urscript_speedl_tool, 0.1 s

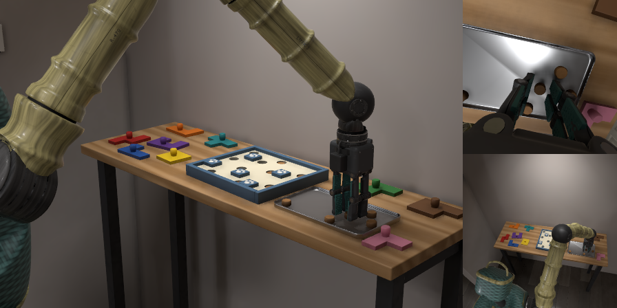R 246 568 1359, 1 100 0, 60 -1 -80, 32. Base. Camera 597, 0 31 95, 100 1 0

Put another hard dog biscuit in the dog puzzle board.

speedl(in_tool([0.001, 0.001, 0.005, 0.00, 0.00, 0.00]), a=5)
rq_move(181)
set_base([0.000, 0.000, 0.00])
